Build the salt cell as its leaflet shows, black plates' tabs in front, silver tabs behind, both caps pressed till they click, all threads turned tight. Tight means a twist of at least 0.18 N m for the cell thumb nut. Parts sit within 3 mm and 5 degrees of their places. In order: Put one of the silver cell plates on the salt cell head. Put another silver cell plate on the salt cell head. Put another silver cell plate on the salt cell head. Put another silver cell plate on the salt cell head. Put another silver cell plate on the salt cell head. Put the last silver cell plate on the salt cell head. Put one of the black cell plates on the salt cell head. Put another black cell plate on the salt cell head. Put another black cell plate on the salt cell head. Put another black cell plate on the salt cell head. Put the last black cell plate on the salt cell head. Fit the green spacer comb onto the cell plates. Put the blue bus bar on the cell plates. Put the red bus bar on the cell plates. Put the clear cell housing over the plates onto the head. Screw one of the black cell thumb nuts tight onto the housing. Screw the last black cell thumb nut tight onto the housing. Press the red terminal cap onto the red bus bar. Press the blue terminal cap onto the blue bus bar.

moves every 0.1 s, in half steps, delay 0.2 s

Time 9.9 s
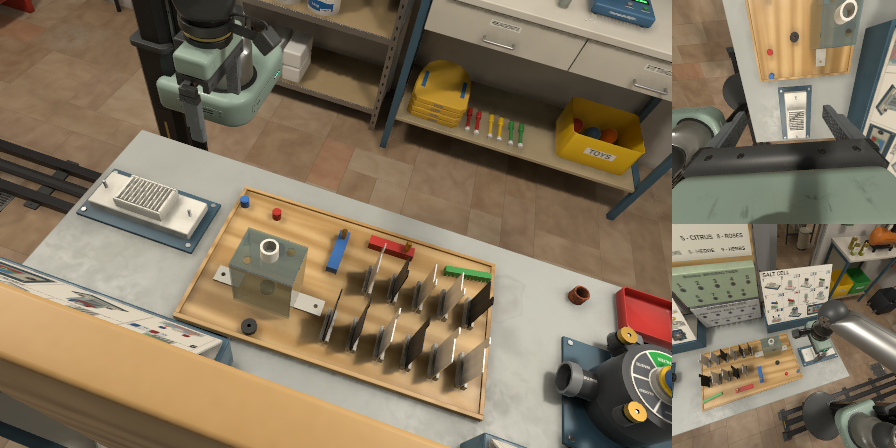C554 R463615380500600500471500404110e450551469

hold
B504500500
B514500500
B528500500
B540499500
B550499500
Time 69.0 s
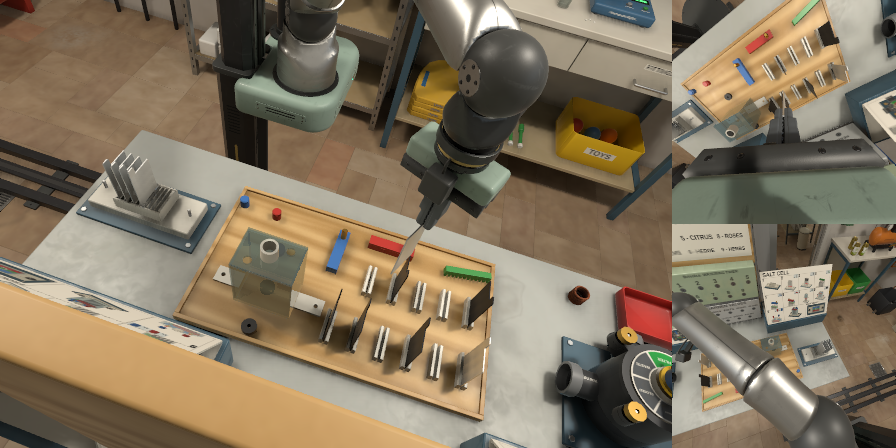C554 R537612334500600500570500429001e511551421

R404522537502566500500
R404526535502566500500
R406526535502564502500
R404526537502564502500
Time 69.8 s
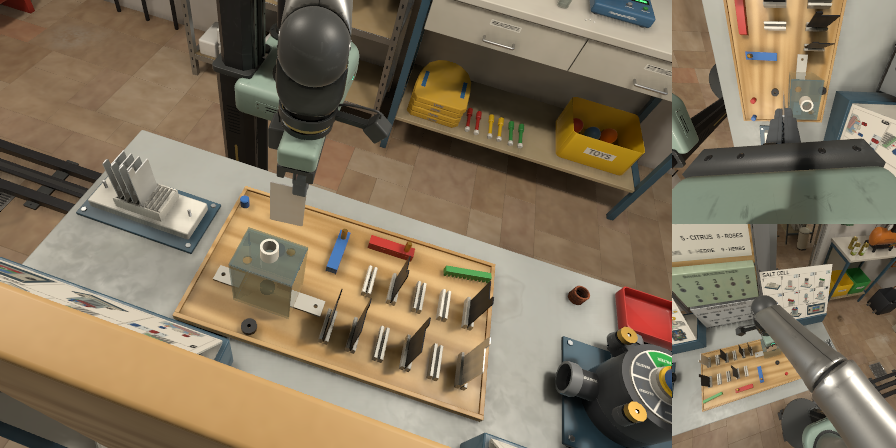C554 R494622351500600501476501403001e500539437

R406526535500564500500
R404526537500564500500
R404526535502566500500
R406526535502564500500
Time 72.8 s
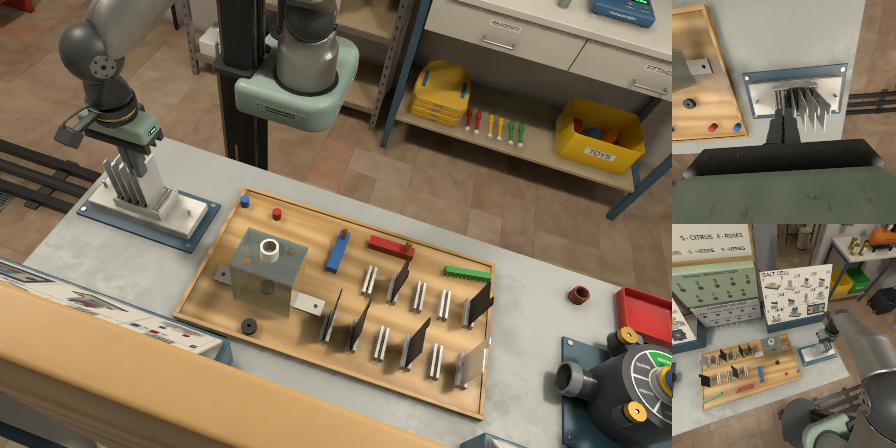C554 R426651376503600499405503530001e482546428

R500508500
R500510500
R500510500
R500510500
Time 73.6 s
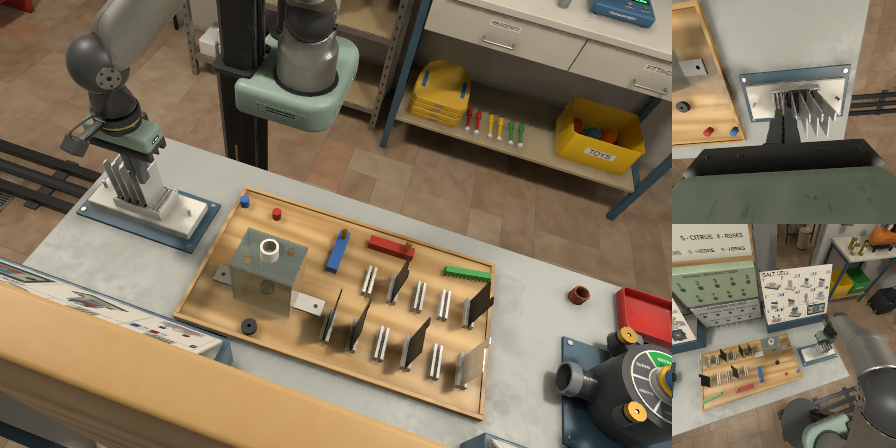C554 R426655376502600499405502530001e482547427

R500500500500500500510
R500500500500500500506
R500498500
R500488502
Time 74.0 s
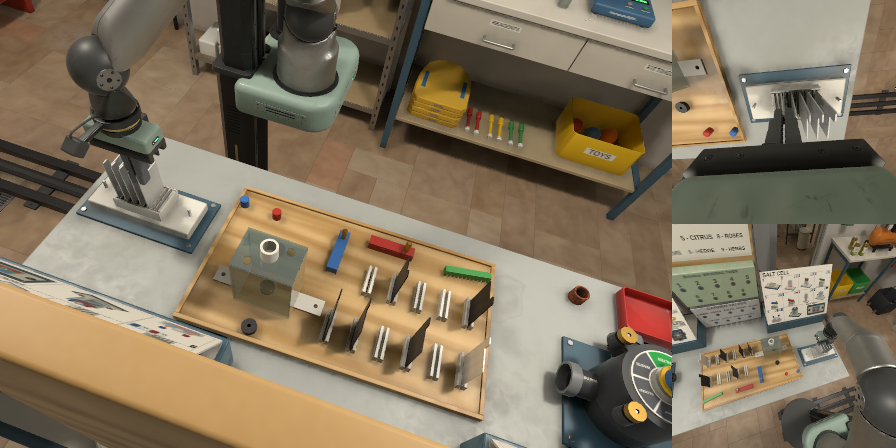C554 R426655376502600499405502530009e482547427

R498476502
R498462500
R503452496500498500500
R524450489500486500500
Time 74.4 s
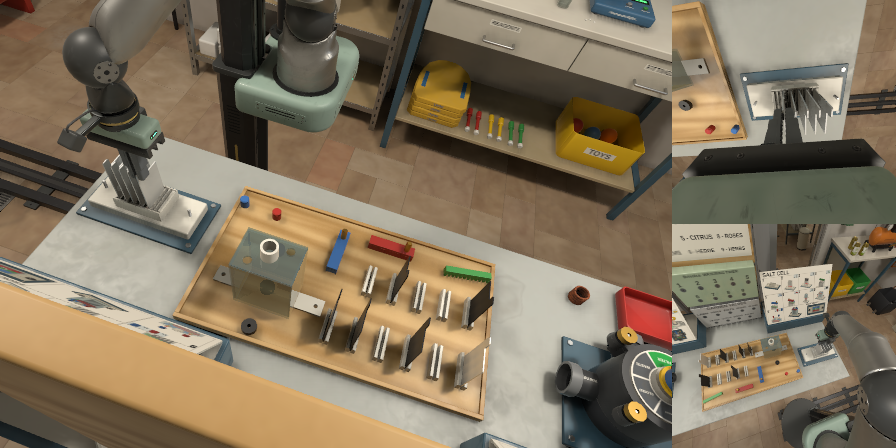C554 R426652377502600499405502531004e482546428

R547456480502472498500
R571468468504458499500
R586480460504446501500
R595488459504442501500
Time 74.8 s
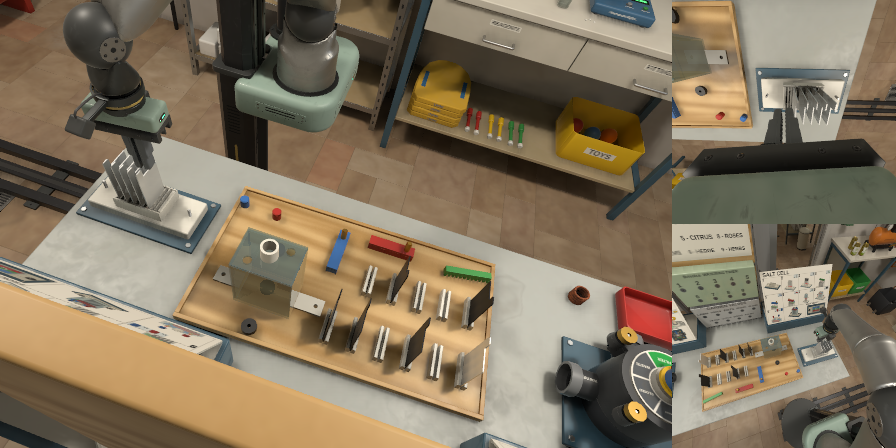C554 R433641373503600500401503516004e485543433

R595494459504442501500
R595498457504444503500
R595498457504442503500
R595500459504442501500
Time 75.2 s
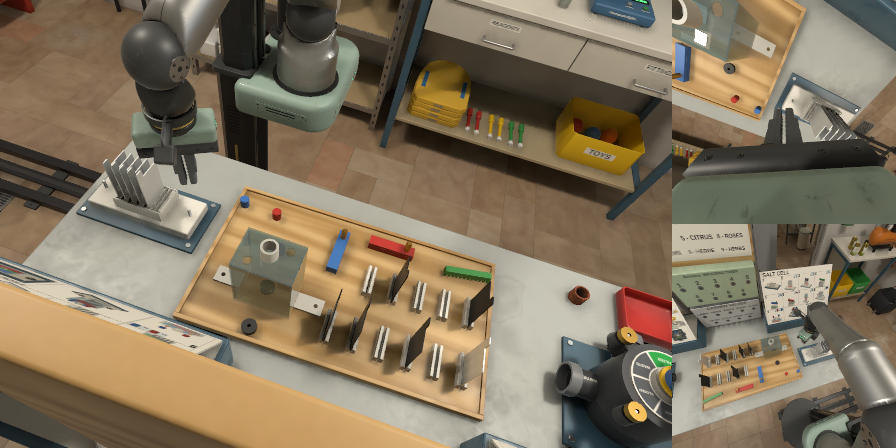C554 R454639364501600504404502472004e492542433

R595500459504444501500
R595500457502442502500
R595500459501442504500
R595500459501442504500
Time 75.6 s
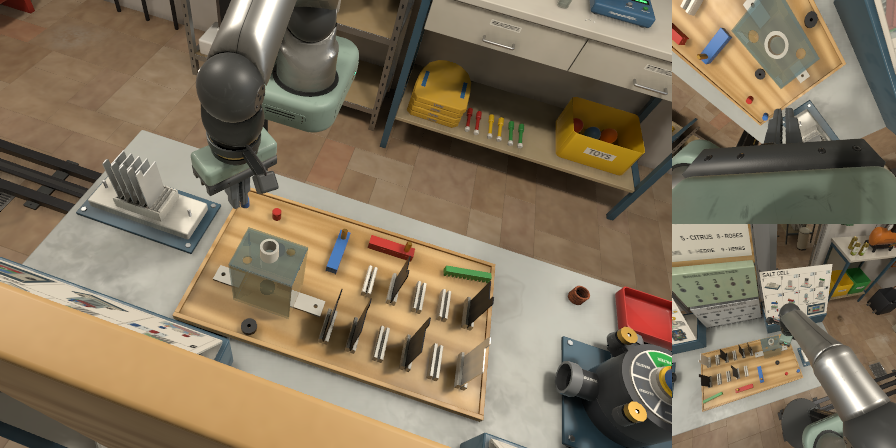C554 R475639354497600507426502433004e498543431

R595500457502442502500
R595500457500444502500
R595500459499444504500
R595500459499442504500
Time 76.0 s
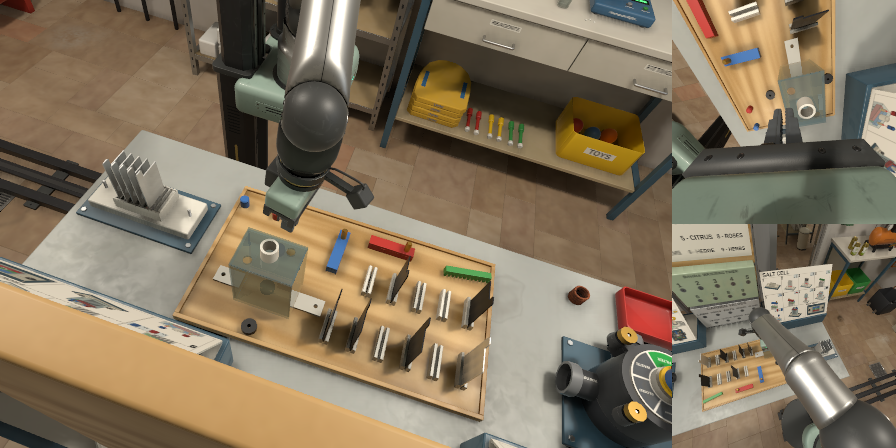C554 R496639345491599505463502407004e504546426

R597500457499440504500
R595500457499442504500
R595500457499442504500
R595500457497442504500
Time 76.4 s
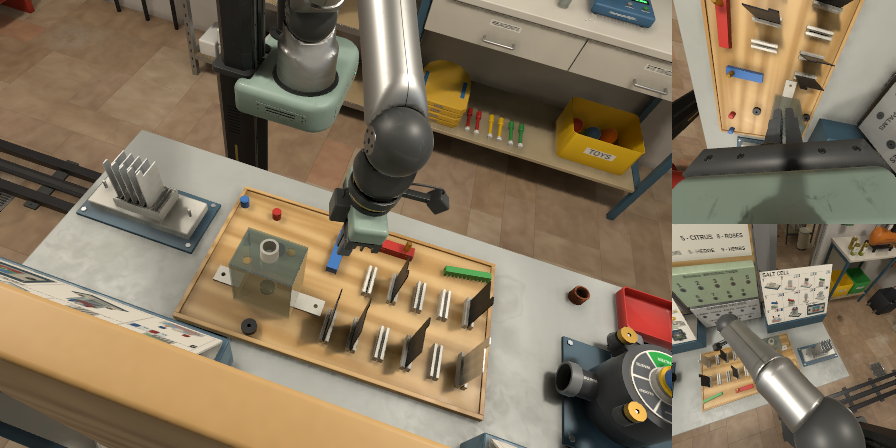C554 R518638335487599500507501400004e511551421

R597500457498442502500
R597500459498442502500
R593504459496442501500
R591504458496444501500
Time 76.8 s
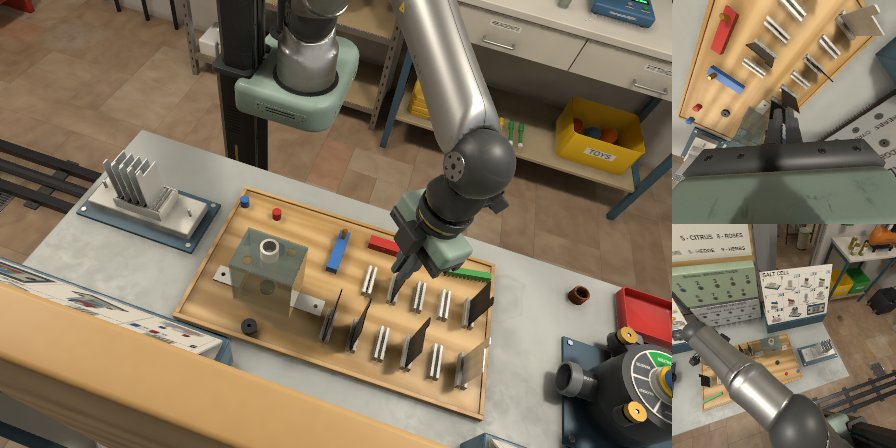C554 R539638326486599493550501414004e518559414

R588506460496448501500
R584512461496450501500
R580516463496452501500
R570526465496458501500
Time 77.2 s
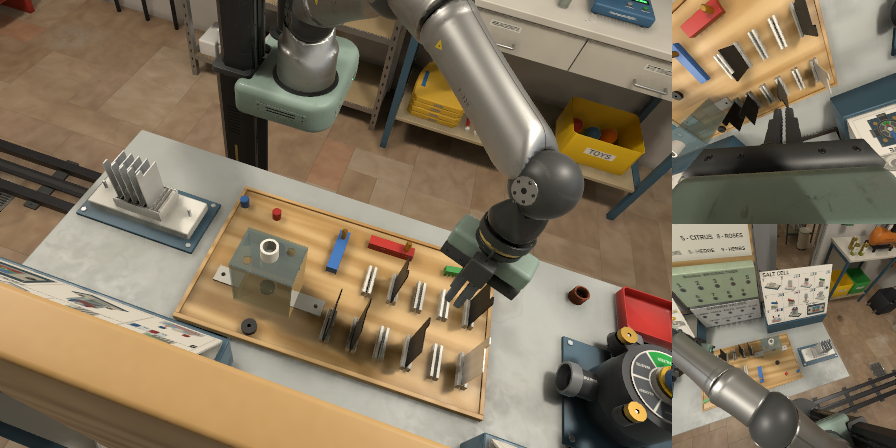C554 R559640317489598486581501442004e526570407

R561534470496464499500
R540536477498476500500
R522532487498488500500
R511522493
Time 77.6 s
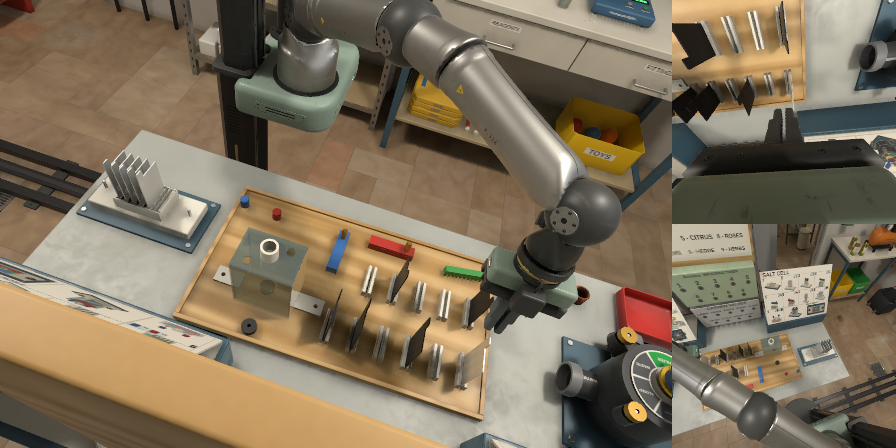C554 R574646310493598481595500469004e533585401

R502510498
hold
hold
hold
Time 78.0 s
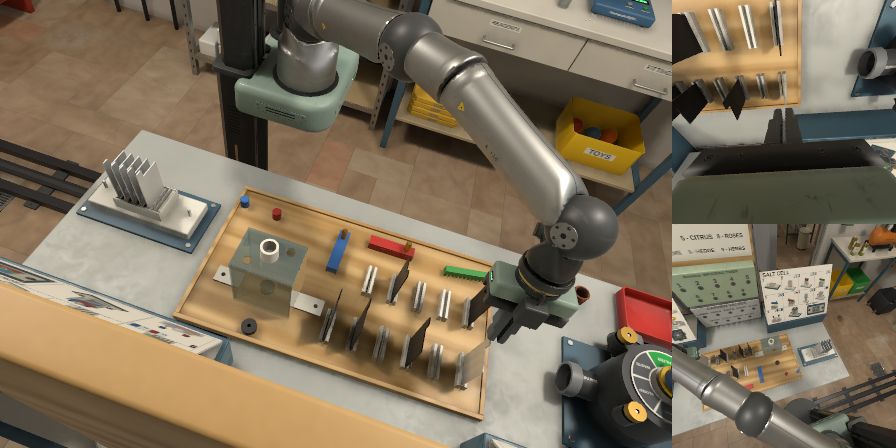C554 R575650308494598480596500472004e535590399

hold
R500508500500500500518
R498516500
R498524498
R498530498
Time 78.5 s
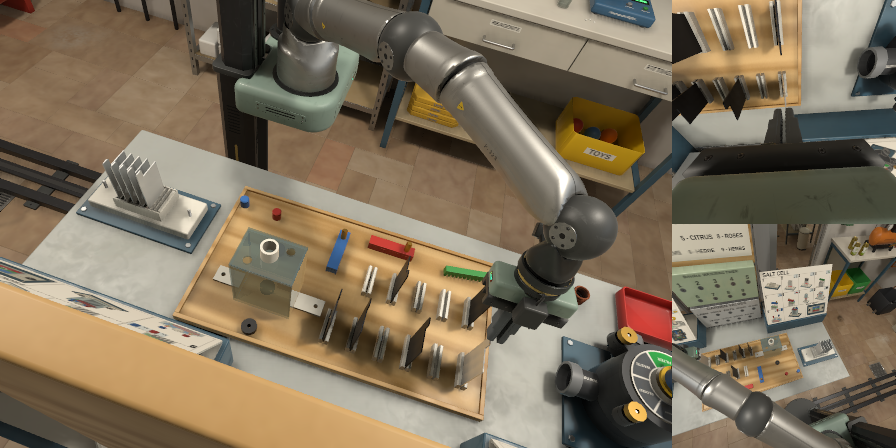C554 R575650308494598480596500472013e535590399

R500532500
R500530500
R500524500
R500520500
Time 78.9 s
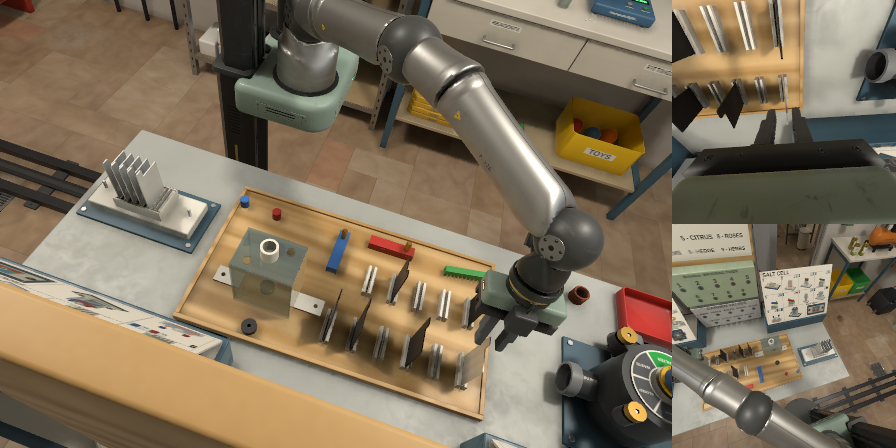C554 R575657308494598480596500472022e535591399

R500510500
hold
hold
R500500500502500500478
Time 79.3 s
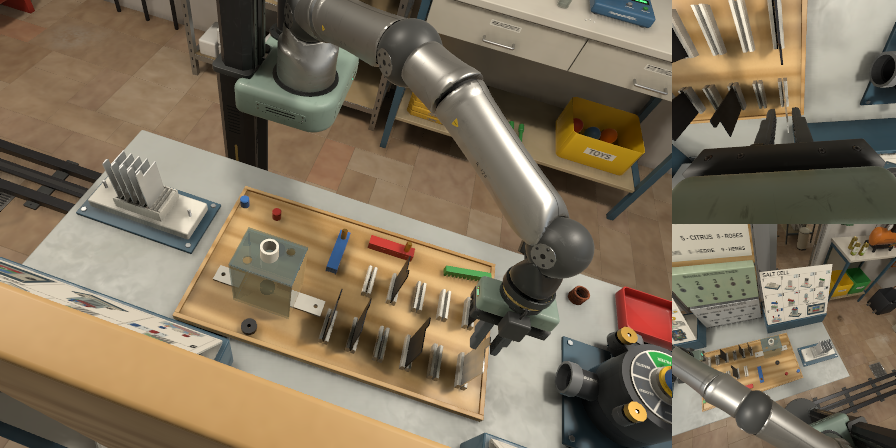C554 R575661308494598480596500472022e535592399

hold
hold
hold
R500498500
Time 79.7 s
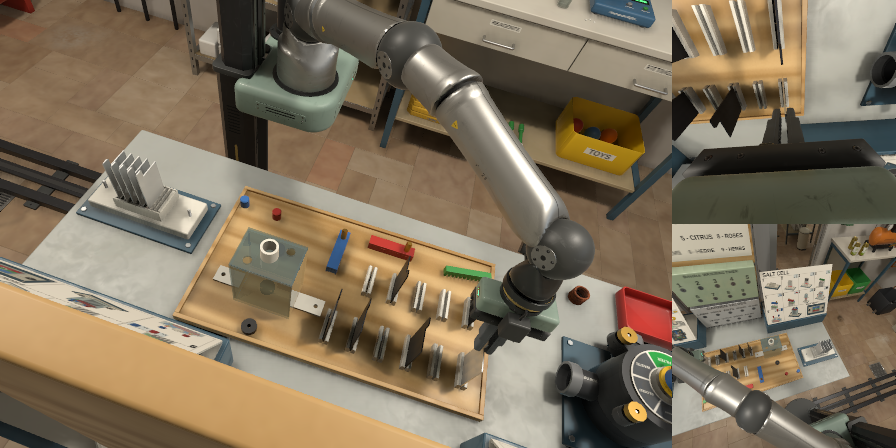C554 R575661308494598480596500472001e535593398

R500488500
R500474500
R500464502
R500458502
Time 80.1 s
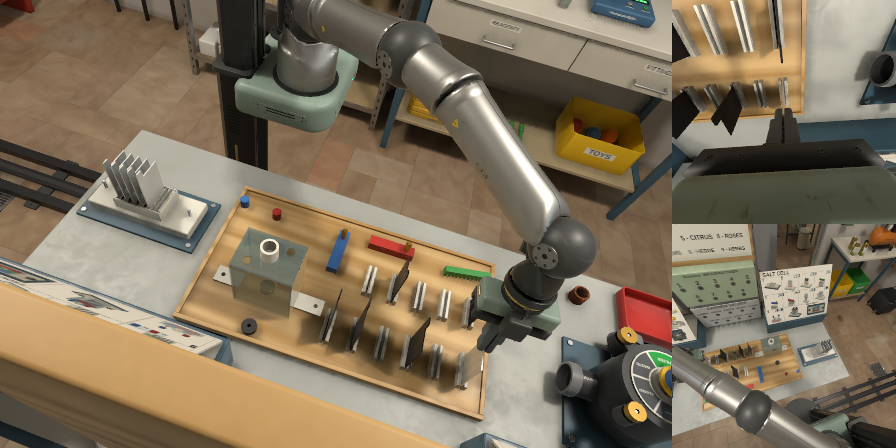C554 R575659308494598480596500472001e535593398

R495444507
R488432514500504500500
R477418523500510500500
R466412529500516500500
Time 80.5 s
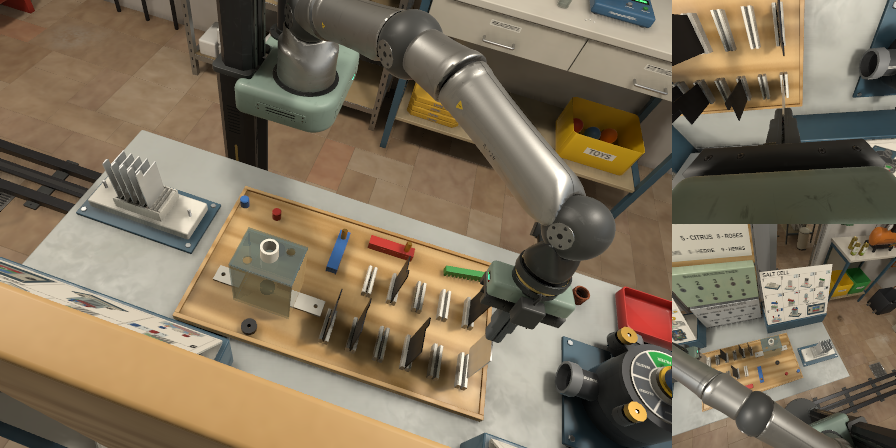C554 R574648309494598480596500472001e535589400

R453416536500524500500
R440424538500532500500
R426438540500542500500
R417452541502550500500
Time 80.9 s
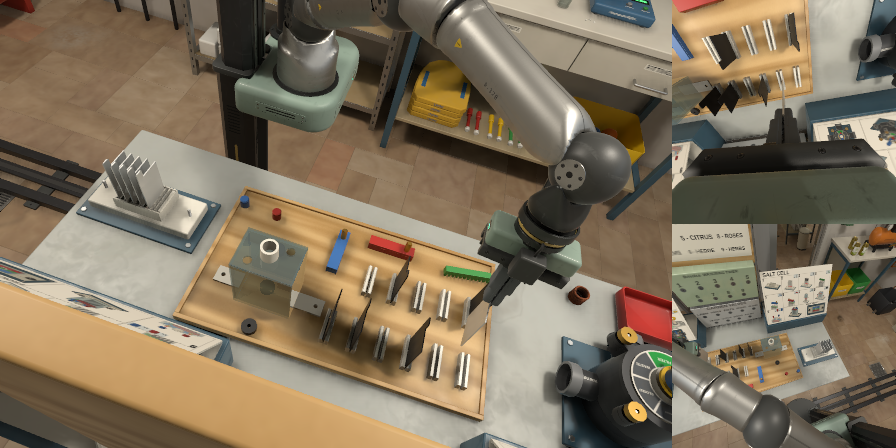C554 R566630316491598481590500457001e530573406

R413468542502554500500
R407482541502558502500
R403490543502560502500
R405498543500562500500
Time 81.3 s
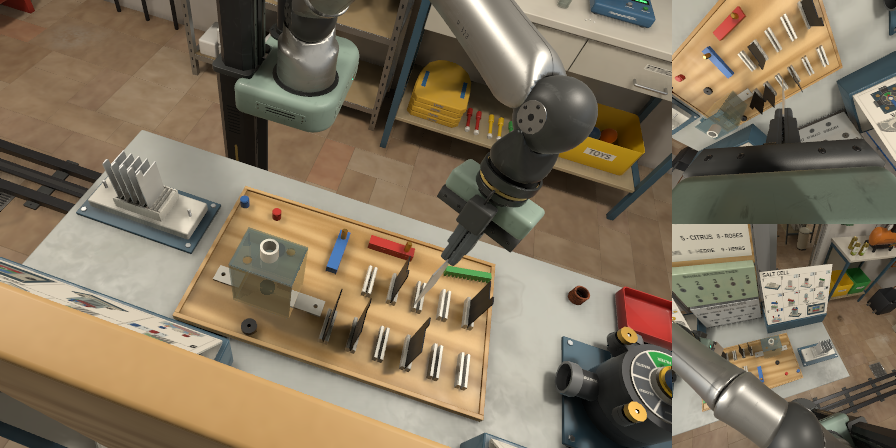C554 R547620326485598486567500426001e522559416

R403502541500562500500
R403502541502562500500
R404504539502562500500
R404504539502562500500
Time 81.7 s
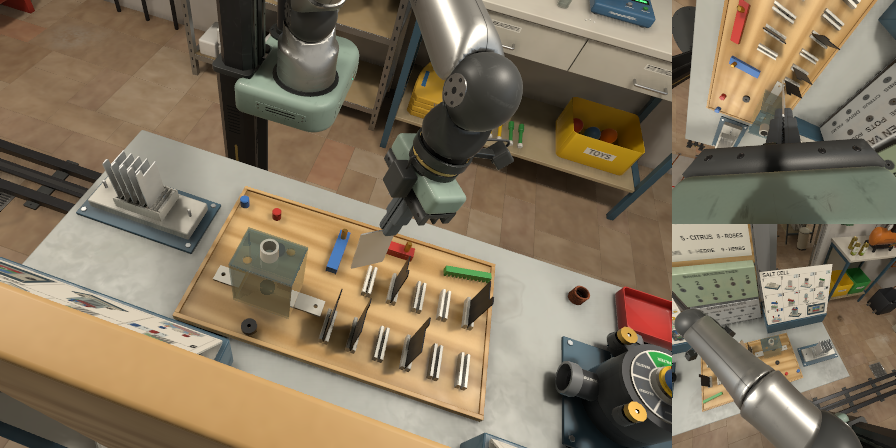C554 R525620335480598495526500403001e515550424

R403502541502562500500
R403502541502560500500
R403504541502560500500
R403504541502562500500
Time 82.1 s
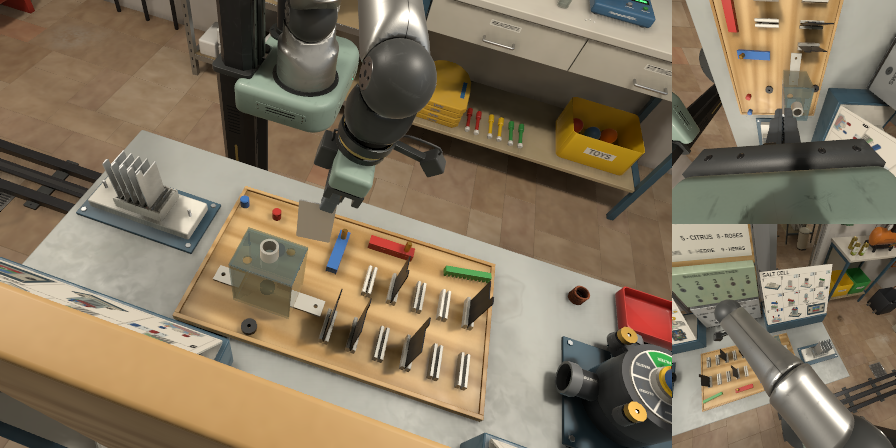C554 R504621344480598506478501403001e509545429

R403504541502562500500
R406502539500562500500
R406502539500560500500
R405504541502560500500
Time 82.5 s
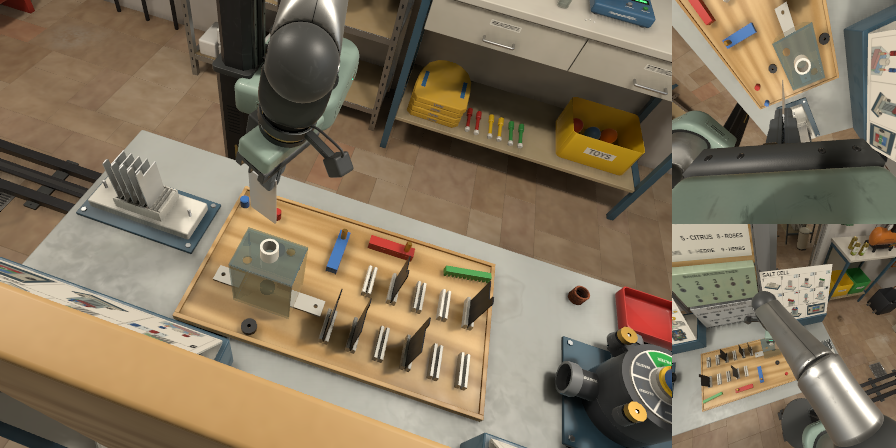C554 R482622353486598515435502424001e503543431

R406506539502560500500
R408506538500558500500
R412510538500556500500
R414516538500556500500
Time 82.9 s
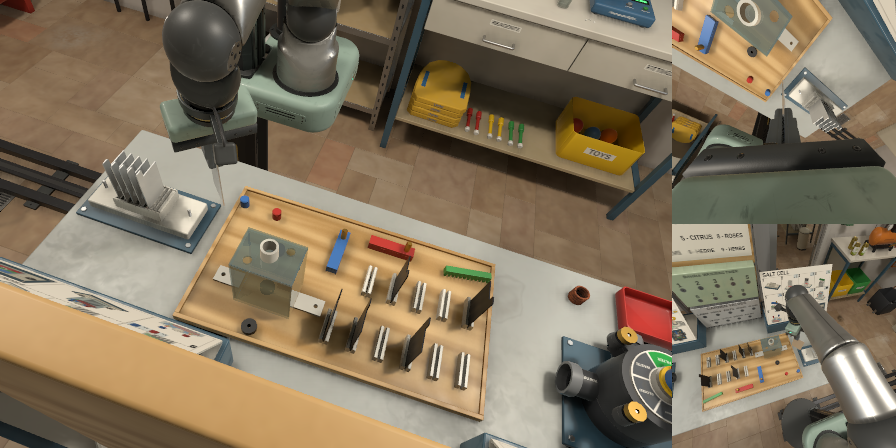C554 R461623362494598520408502461001e497542432

R419522533500552500500
R425528530500546500500
R434540527500542500500
R444548524500536500500
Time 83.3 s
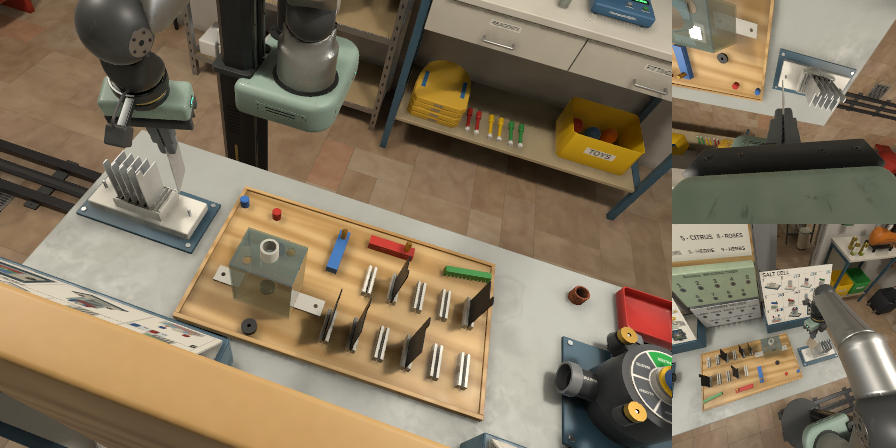C554 R443627370503598520400503502001e491543430

R459556518500526500500
R470560512500518502500
R483554508500510500500
R494542503500504500500
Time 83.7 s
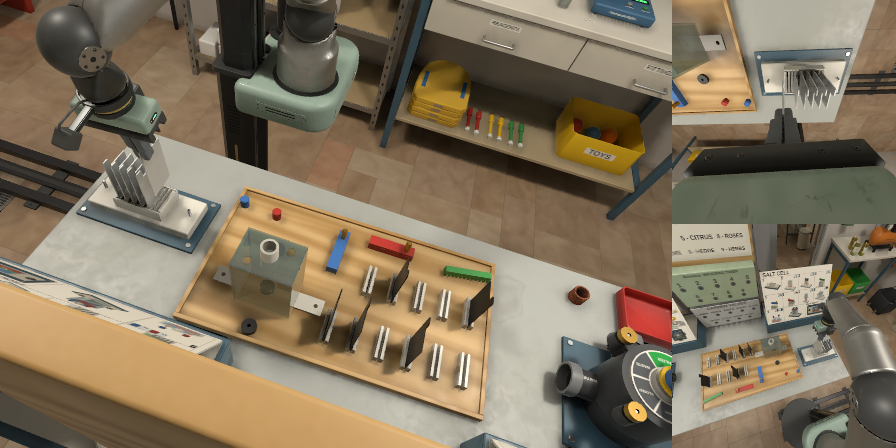C554 R432638375508598519404503527001e485547426

R500524500
R502510500
hold
R500500500
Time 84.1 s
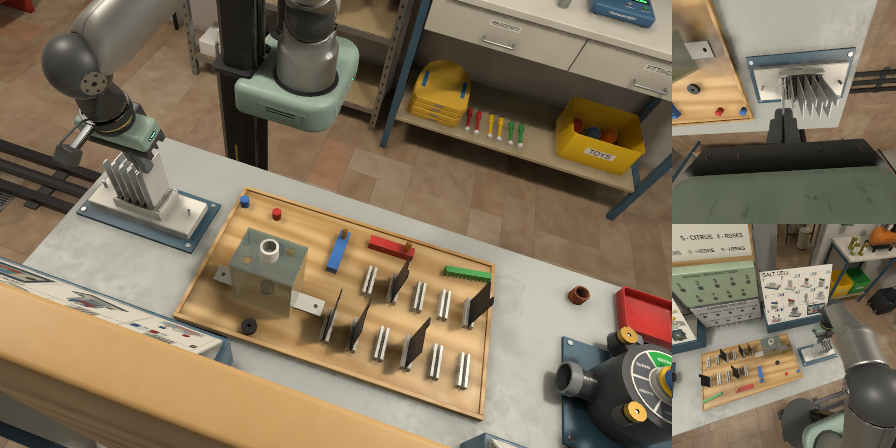C554 R430646376508598519405503530001e483550422

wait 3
R500502500500502500500
R500504502
R500508502
R500508502
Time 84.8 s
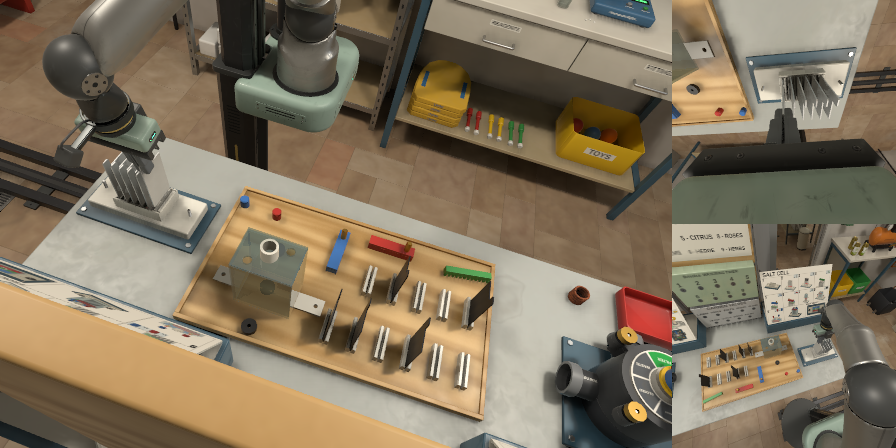C554 R430646376509598519405503530001e483550422

R500510502
R500510502
R500510500
R502508500502500498500
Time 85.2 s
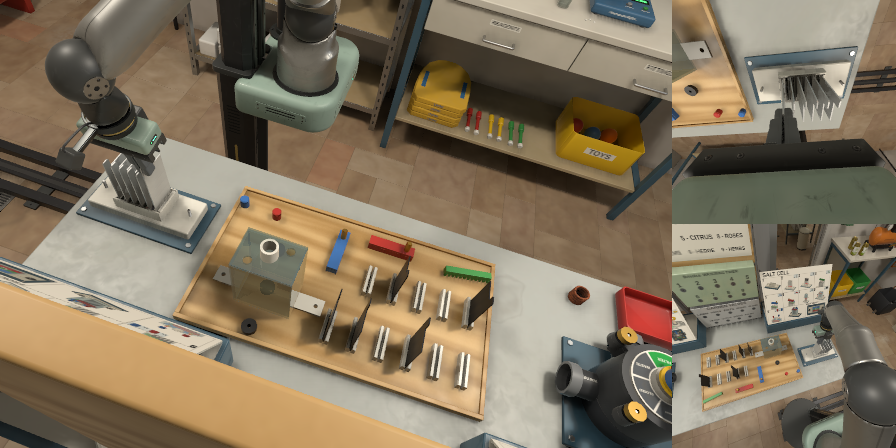C554 R430648376509598519405503530001e483550422

R500508500
R500510500
R500510500
R500510500
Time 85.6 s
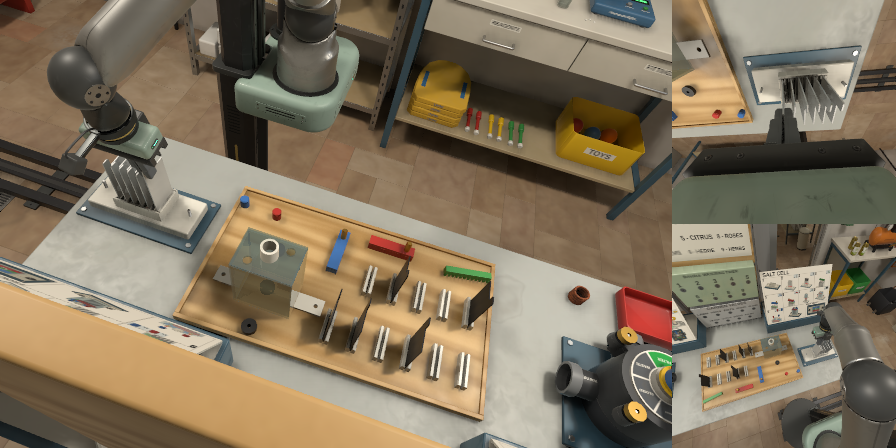C554 R430650376509598520405503530001e483551420

R500510500
R500510500
R500510500
R500508500
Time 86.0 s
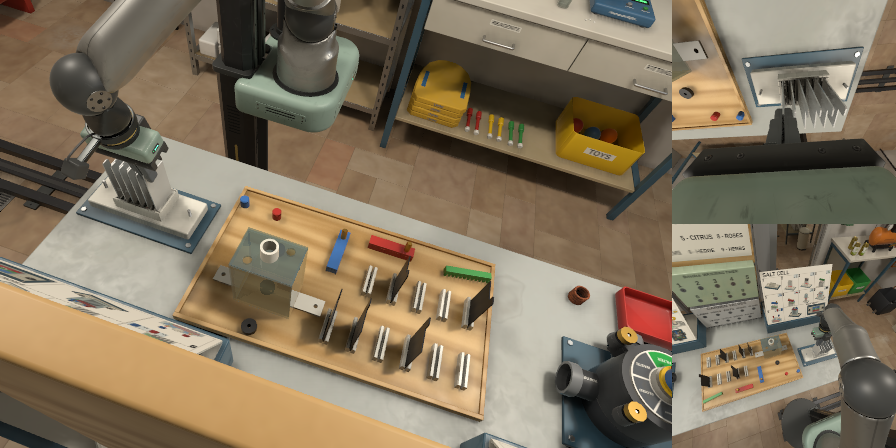C554 R430653376509598520405503530001e482552420

R500506500
hold
hold
R500500500500500500510
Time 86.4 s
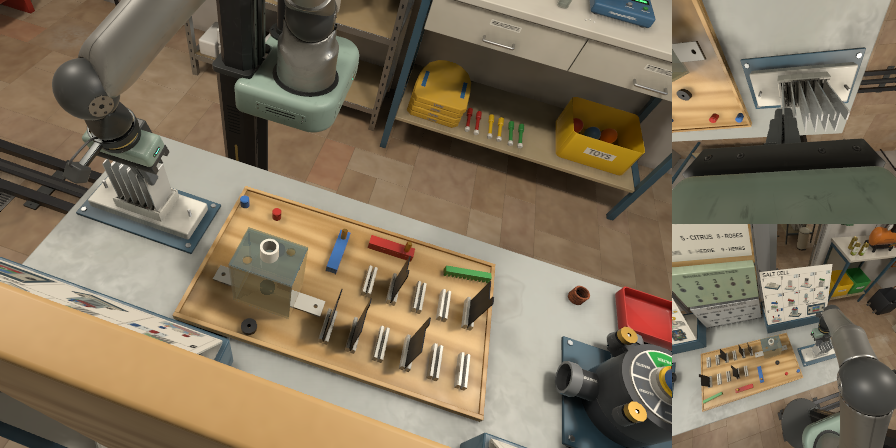C554 R430655376509598520405503530001e482553419

R500500500500500500506
hold
R500488502
R498474502
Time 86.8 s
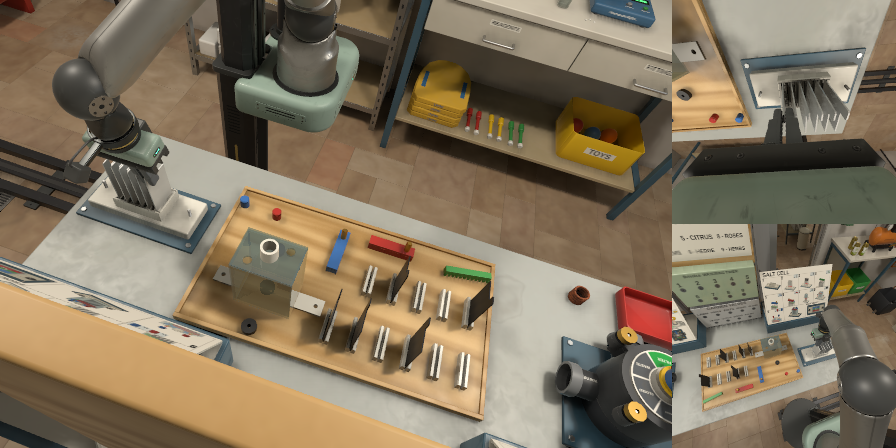C554 R430655376509598520405503530004e482553419

R498460500
R503452496
R524450485498500502500
R550456473496500501500
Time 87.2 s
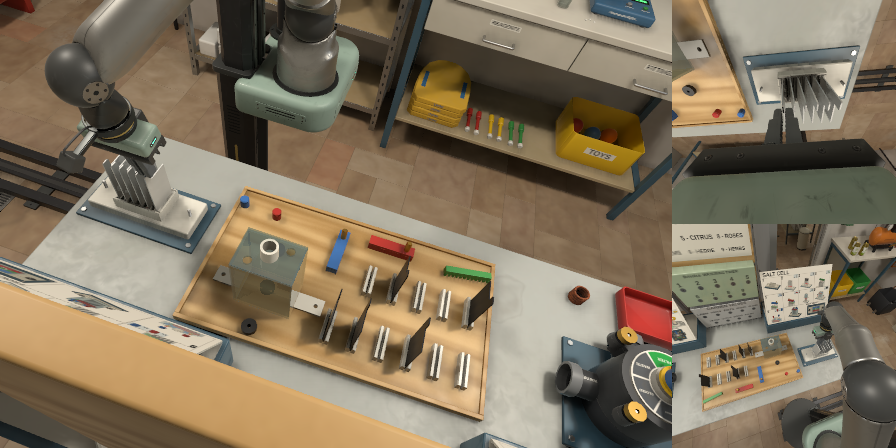C554 R430648376509598520405503530004e483551421

R575468458496500501500
R588480450495500503500
R594488447494498503500
R594492447494498503500
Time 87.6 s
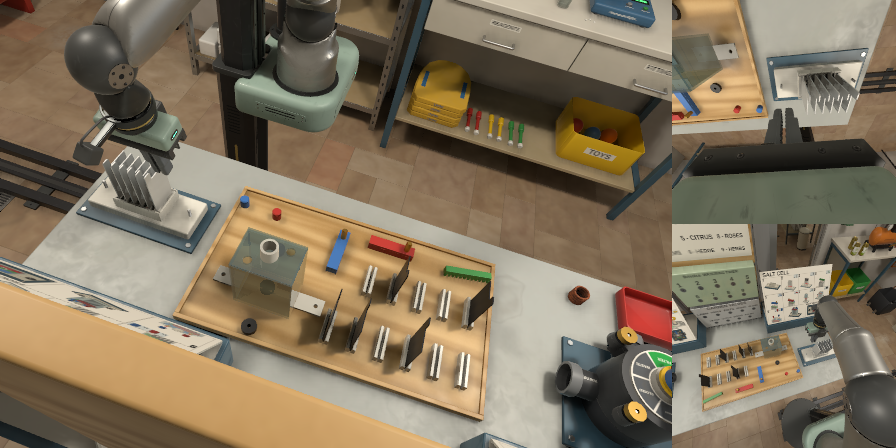C554 R442639369508598517405502530004e488547425

R592496446494500501500
R594498447494500501500
R594500447494500503500
R594500447494500503500
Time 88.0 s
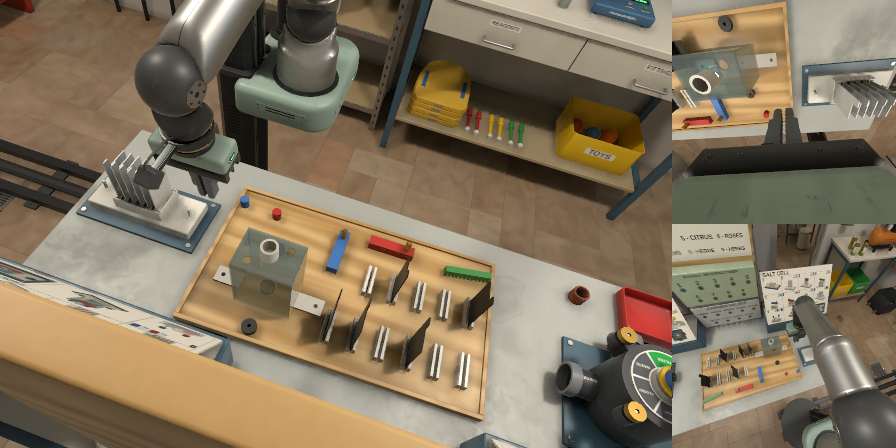C554 R463638357505599512405502530004e497546425

R593500444494498501500
R592500446494498501500
R590502450494500503500
R588504450494500503500
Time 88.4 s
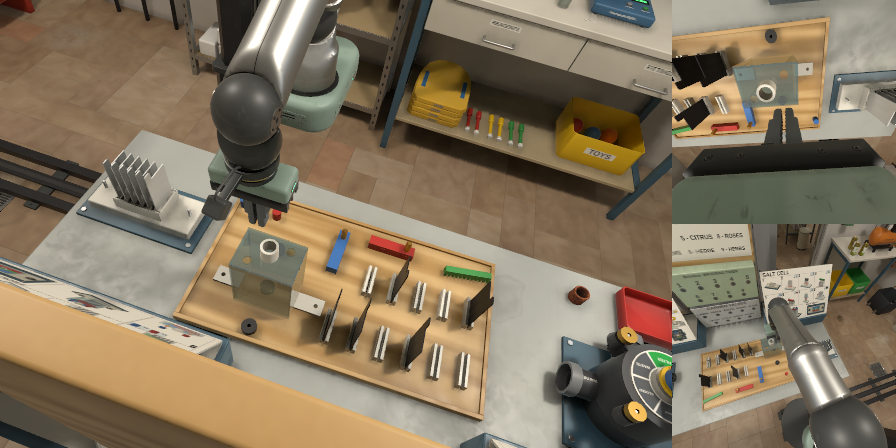C554 R484638345503600508404501529004e505549423

R584510451494498501500
R579516455494498501500
R572524460494500501500
R562532464496500501500
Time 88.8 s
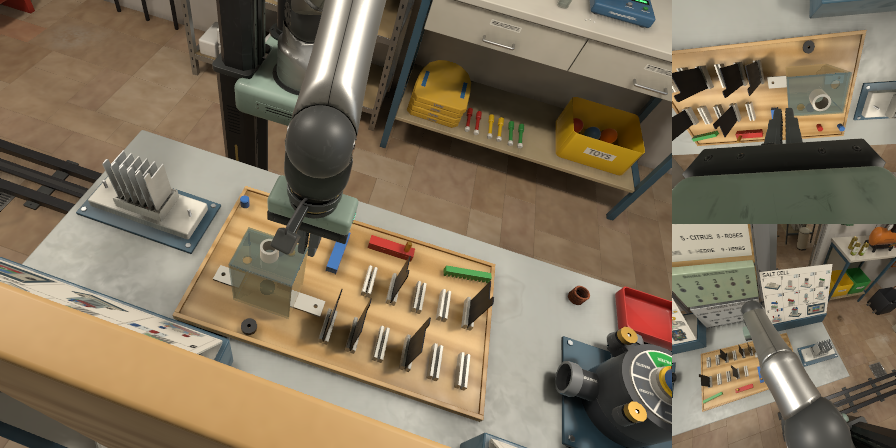C554 R503639334501600503404500528004e513553419

R542536476496500501500
R522534487
R509522495
R502512498
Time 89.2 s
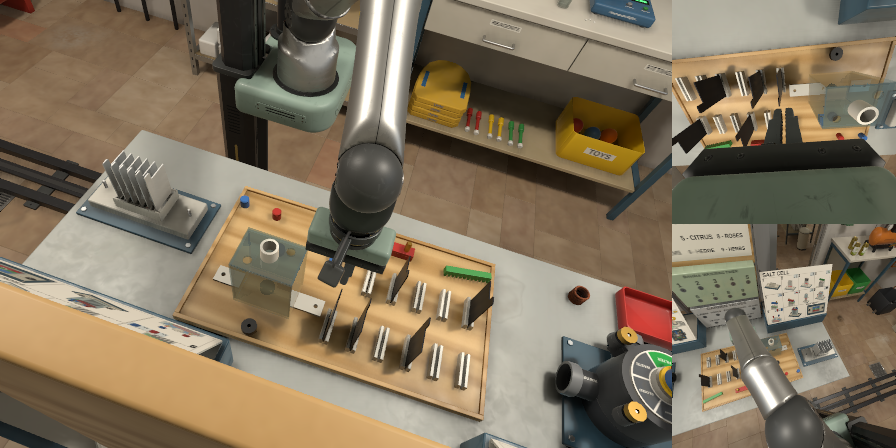C554 R515646327500600500404500528004e519560414

hold
hold
hold
R498508500500500500518
R498518500
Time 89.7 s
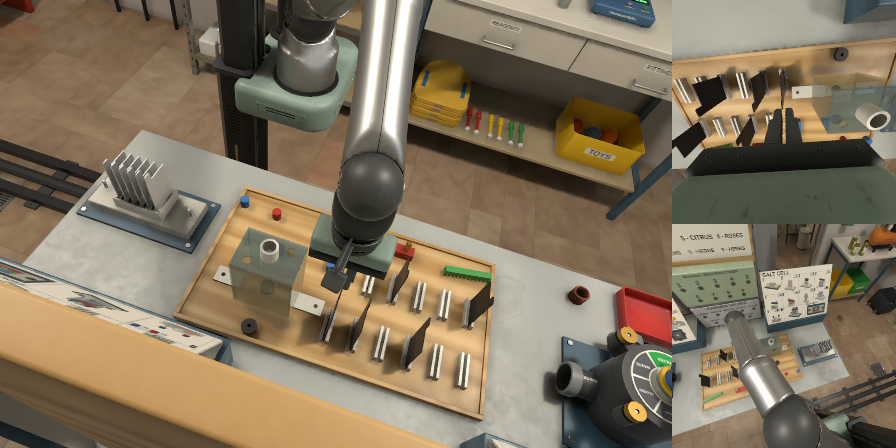C554 R516649327500600500404500528004e520561413

R500526500
R500530500
R500532500
R500530500
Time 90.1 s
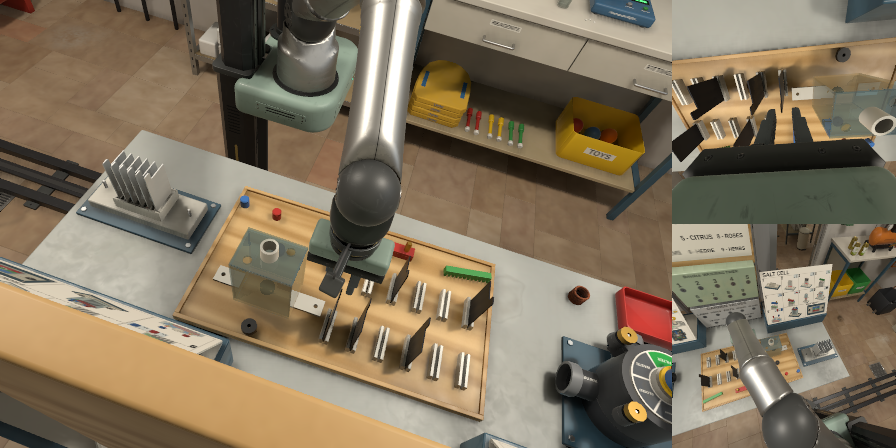C554 R515652327500600500404500528022e520562412

R500524500
R500518500
R500510500
R500504500
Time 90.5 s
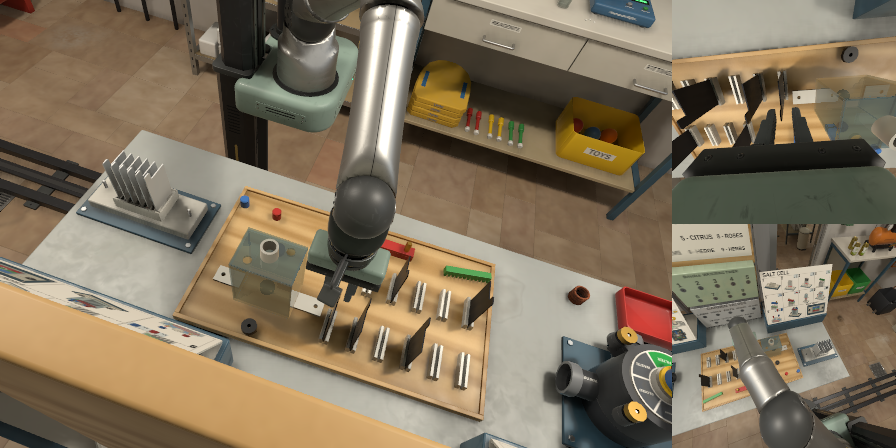C554 R515658327500600500404500528022e521564410

hold
hold
R500500500500500500478
hold
hold
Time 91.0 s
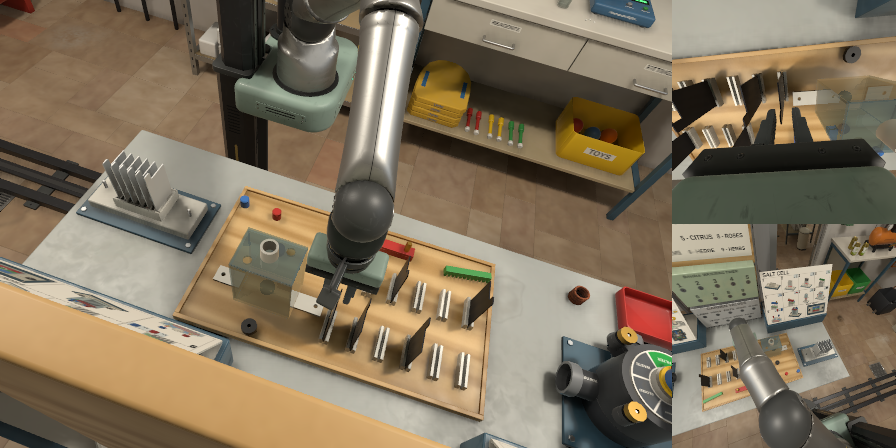C554 R515660327500600500404500528022e521565410

hold
R500494500
R500482500
R500470500
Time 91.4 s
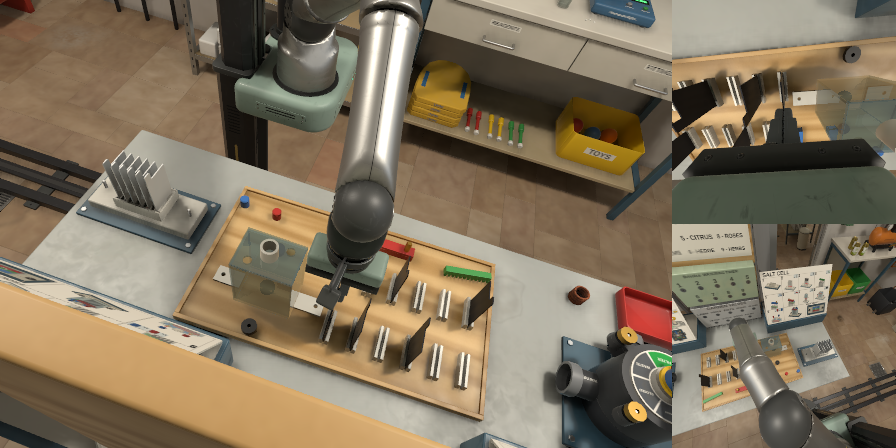C554 R515660327500600500404500528001e521565410

R500462500
R500450500
R500436500
R496420501
